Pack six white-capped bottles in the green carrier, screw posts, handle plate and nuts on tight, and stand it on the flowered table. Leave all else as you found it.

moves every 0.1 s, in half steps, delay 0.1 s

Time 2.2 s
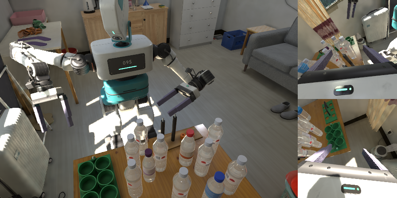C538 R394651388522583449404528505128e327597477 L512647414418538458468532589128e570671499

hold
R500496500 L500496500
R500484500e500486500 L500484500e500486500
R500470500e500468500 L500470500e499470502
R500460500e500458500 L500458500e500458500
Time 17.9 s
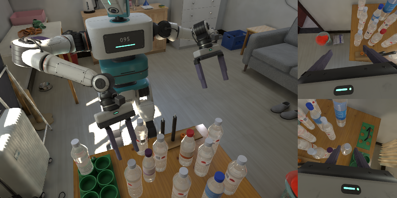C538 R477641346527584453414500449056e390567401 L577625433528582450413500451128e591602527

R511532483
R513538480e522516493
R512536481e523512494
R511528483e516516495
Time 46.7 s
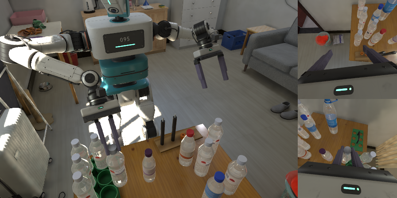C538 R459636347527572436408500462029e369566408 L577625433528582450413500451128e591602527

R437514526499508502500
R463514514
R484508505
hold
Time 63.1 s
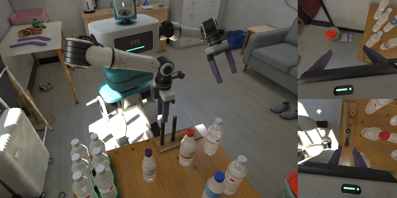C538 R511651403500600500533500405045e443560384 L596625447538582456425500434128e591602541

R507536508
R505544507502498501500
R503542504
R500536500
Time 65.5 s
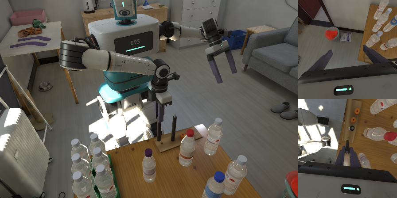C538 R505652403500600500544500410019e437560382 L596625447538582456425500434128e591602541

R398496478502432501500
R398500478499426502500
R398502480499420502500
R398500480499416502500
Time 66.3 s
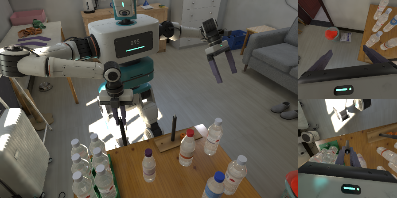C538 R462651394501600500600499504019e388566382 L596625447538582456425500434128e591602541

R398502476501424503500
R399500474501428503500
R407500467499438502500
R421502461499448502500
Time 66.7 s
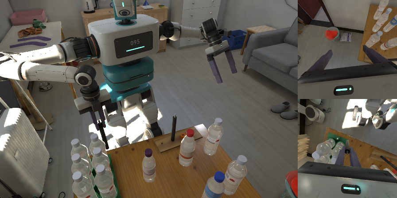C538 R439651388501600501581498559019e364577395 L596625447538582456425500434128e591602541

R445512462498464504500
R469520468499480502500
R485514481499492502500
hold
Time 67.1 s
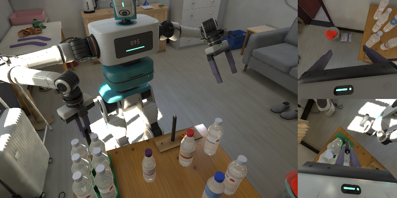C538 R427654381501600501561499579019e355584404 L596625447538582456425500434128e591602541

R501500498
hold
hold
R499502497
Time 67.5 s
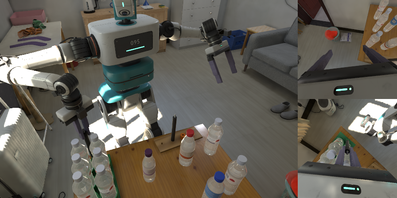C538 R426654380500600500561500580019e355584404 L596625447538582456425500434128e591602541

R500504496
R500512496
R501516498
R500514500
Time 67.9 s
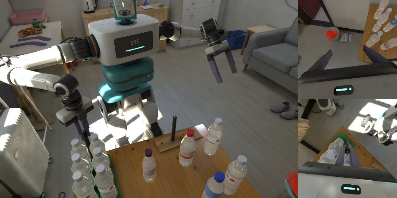C538 R426655379500600500561500579019e355584404 L596625447538582456425500434128e591602541

hold
hold
hold
R497514501498546499500
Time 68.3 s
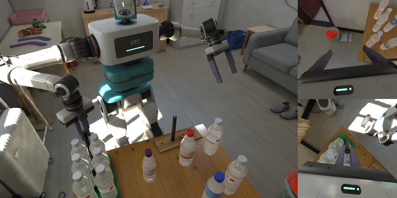C538 R427655379500600501561500580019e356584403 L596625447538582456425500434128e591602541

R497514501498592499500
R500514500501610498500
R500514500501612498500
R499514502501612498500
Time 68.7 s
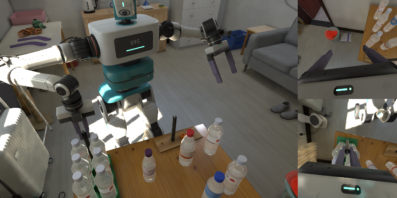C538 R426655379500600500596500527019e356584403 L596625447538582456425500434128e591602541

R499514502501612498500
R500502500500610500500
R502498501500610500500
R502498501500610500500
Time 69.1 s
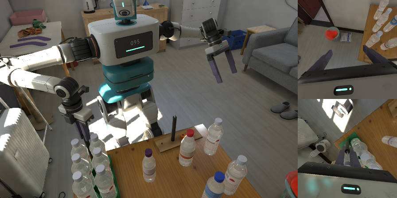C538 R426657380500600500578500437019e355585404 L596625447538582456425500434128e591602541

R500498500500610500500e501492498 Le501500498
R501498498500610500500
R501498498500602500500
R500500500499562497500
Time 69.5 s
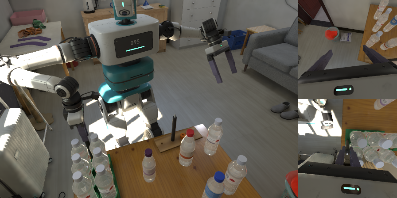C538 R426657379500600501517501401019e356584404 L596625447538582456425500434128e591602541

R500500500499522497500
hold
R503500499
hold
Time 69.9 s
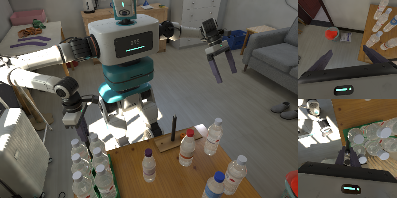C538 R426657380500600501498501400019e355584404 L596625447538582456425500434128e591602541

hold
R502508501
R502514501498508499500
R501510498498544499500
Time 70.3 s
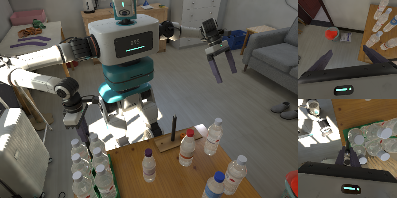C538 R426657380500600500498500400019e355584404 L596625447538582456425500434128e591602541

R500508496501582498500
R499508497501600498500
R499508497500604500500
R499508497500606500500
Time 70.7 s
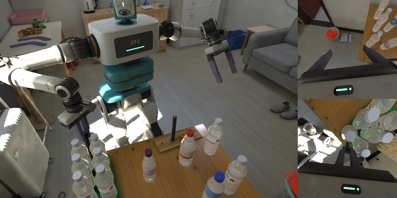C538 R426657380500600500441500419019e355584404 L596625447538582456425500434128e591602541

R499508497501606498500
R499508497501606498500
R501508498500606500500
R501506498501604498500
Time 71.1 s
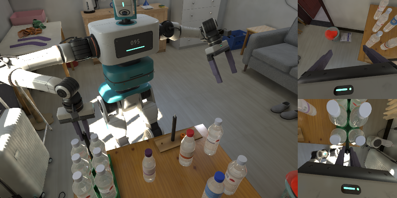C538 R426658380500600500401500485019e355585404 L596625447538582456425500434128e591602541

R501506498501604498500
R501506498501606498500e501494498 Le502500501
R501506498501606498500
R502506496501604498500
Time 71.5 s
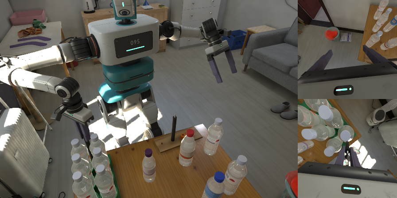C538 R426658380500600500419500559019e355584404 L596625447538582456425500434128e591602541

R502506496501604498500
R502506496501606498500
R502506496501598498500
R502506496501562498500
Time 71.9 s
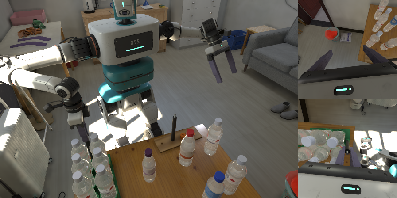C538 R426658380500600500484500599019e355584404 L596625447538582456425500434128e591602541

hold
hold
hold
R502506496501502498512
hold
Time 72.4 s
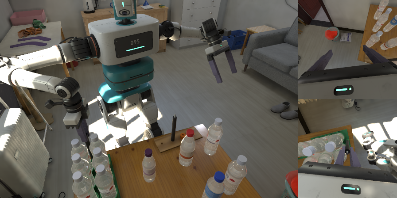C538 R426658380500600500502500600019e355584404 L596625447538582456425500434128e591602541

hold
hold
hold
R500500504
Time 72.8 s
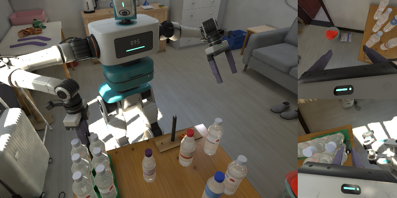C538 R426658379500600500503500600031e355584404 L596625447538582456425500434128e591602541

R500500504500476500500
R499500502500432500500
R498500499500400500500
R500500500500392500500
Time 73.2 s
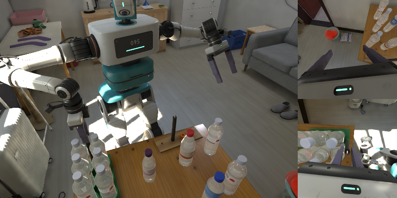C538 R426658380500600501459500591031e355585404 L596625447538582456425500434128e591602541

R500500500498392499500
R500500500498390499500
R500500500500390500500
R500500500500392500500
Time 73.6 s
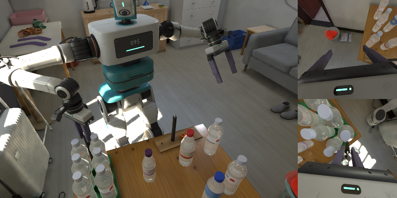C538 R426658380500600500405500532031e355585404 L596625447538582456425500434128e591602541

R500500500500392500500
R500502500500390500500
R500500500500390500500e499494502
R500500500498392499500
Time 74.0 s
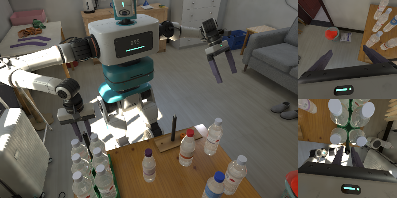C538 R426659380500600501408500461031e355585404 L596625447538582456425500434128e591602541

R500500500499392497500
R500502500500392500500
R501500498500392500500
R500500500500390500500
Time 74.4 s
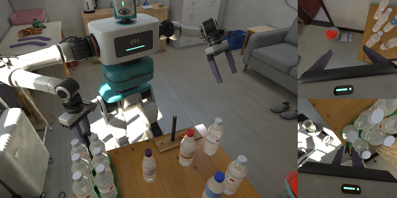C538 R426658380500600500466500406031e355585404 L596625447538582456425500434128e590601541

R500500500500390500500
R500500500500392500500
R500500500500392500500
R500500500500390500500
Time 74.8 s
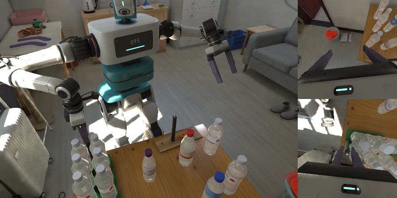C538 R426658380500600500546500411031e355585404 L596625447538582456425500434128e590601541

R500500500500390500500
R500500500500392500500
R500500500500392500500
R500500500500390500500
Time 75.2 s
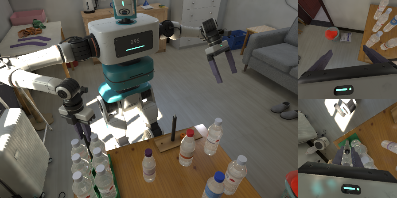C538 R426658380500600500599500484031e355585404 L596625447538582456425500434128e590601541

R500500500500390500500
R500500500500392500500e498502504
R500500500500392500500e499492502 Le503502499
R500500500500392500500
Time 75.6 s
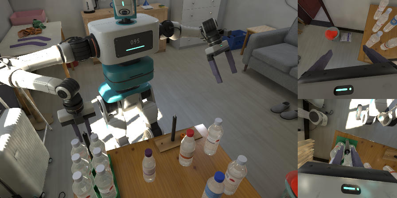C538 R426659380500600500585500553031e355585404 L596625447538582456425500434128e591601541

R500498500500408500500
R499500502500456500500
hold
hold
